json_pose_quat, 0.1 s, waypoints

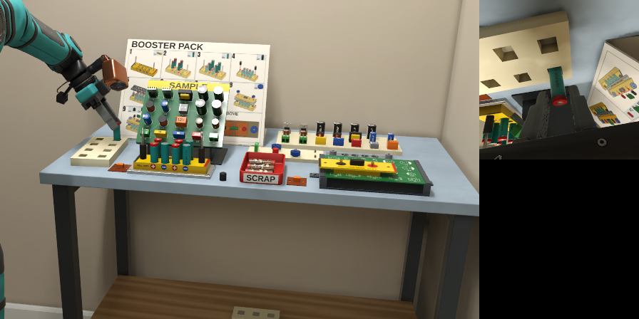R 726 -53 916, 6 -57 -82, 99 11 0, 27. Camera -696 -525 1312, 94 9 -32, 10 -99 3
{"arm": {"position": [0.726, -0.053, 0.916], "rotation": [0.225, 0.637, 0.710, -0.200], "gripper": 0.027}}

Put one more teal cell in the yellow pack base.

{"arm": {"position": [0.726, -0.053, 0.917], "rotation": [0.224, 0.637, 0.710, -0.200], "gripper": 0.021}}
